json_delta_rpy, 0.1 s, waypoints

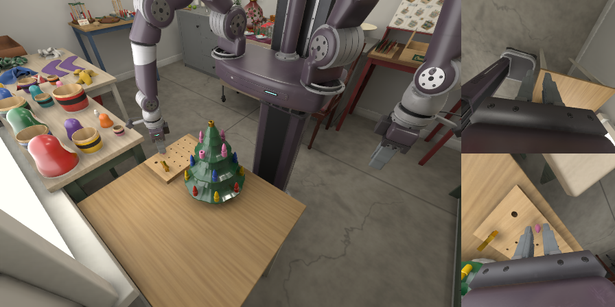R 398 -263 833, 0 0 -100, -49 -87 0, 22. L 171 416 1051, 0 -1 -100, 99 11 0, 22. Base. Camera 695 363 1429, -55 -46 -70, -65 76 1

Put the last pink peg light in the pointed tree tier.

{"right": {"position": {"x": 0.4, "y": 0.2, "z": -16.6}, "rotation": {"roll": 0.0, "pitch": -0.2, "yaw": 0.0}}, "left": {"position": {"x": 0.2, "y": 0.5, "z": -0.3}, "rotation": {"roll": 0.5, "pitch": 0.4, "yaw": -0.1}}, "base": {"forward": 0.1, "left": -0.1, "turn_left": 0.0}}
